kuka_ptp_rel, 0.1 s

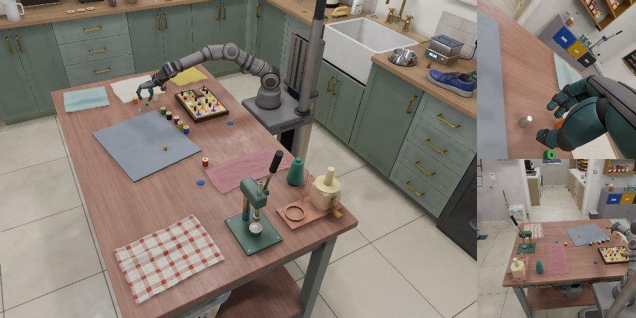R joints 33 52 36 59 -66 39 53, 693 -192 80, 17 -11 -98, 83 -53 20, 27, tips 13 20 105, 21 59 106, 5 59 105. Torso joints 523. Base. Camera 1108 1440 1084, -39 -65 -65, -87 49 4

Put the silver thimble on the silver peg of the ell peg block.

PTP_REL {A1 -0.98, A2 2.06, A3 -0.63, A4 -2.49, A5 -0.33, A6 -0.41, A7 -0.27}
GRIP(27.1)
